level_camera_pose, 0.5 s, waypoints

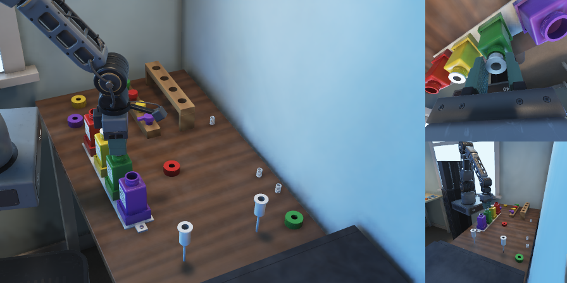R -181 819 1019, 1 100 -1, 11 -1 -99, 31. Base. Camera 1728, 3 62 79, 100 -5 0
R455705505501600499511499401031 B500500500

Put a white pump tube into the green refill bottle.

R455708505500600500512500401026 B500500499
